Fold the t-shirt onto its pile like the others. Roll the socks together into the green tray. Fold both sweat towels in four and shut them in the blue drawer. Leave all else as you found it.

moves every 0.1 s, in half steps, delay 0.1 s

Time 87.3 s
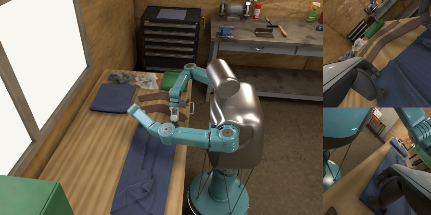C540 R523786541500600500486500401038t515521624i521574625m504573625e553733631 L468786550500600500486500401038t515480624i521427625m504427626e509733474

R500508500 L500508500
R500510500 L500508500
Rt500503500i500498500m500499500 L500508500t501497500i500502500m500501500
Rt501511498i500493499m500497499 Lt501487498i500507499m500504499
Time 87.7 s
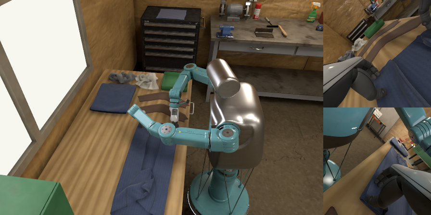C540 R523786541500600500485500401038t515520624i521573625m504573625e553734631 L468786550500600500486500401038t515480624i521427625m504427625e509733474

Rt501519496i500489498m500494499 L498510498t502479495i500513497m500507498
R500506502t502519495i500488497m500494498 Lt502479494i500514497m500508498
R500506502t502517495i499489497m500493498 Lm500506499
R500506502t501506499i500494499m500496500 L500506500t500497500i500503500
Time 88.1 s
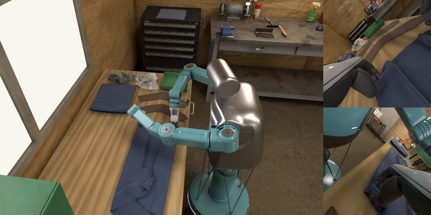C540 R523787541500600500486500401016t516535621i521564624m504567624e553734631 L468787550500600500486500401013t516463621i521437623m504434623e509734474

Rt499498502i500499501m500499501 Lt499503502i500500501m500501501
R500506502t499495502i500501501 L500508500t499504502i500499501
R500508502502500498500t499495502m500500501 Lt499504502i500498501m500500501
Rt499495502i500502501 Lt499504501m500500501
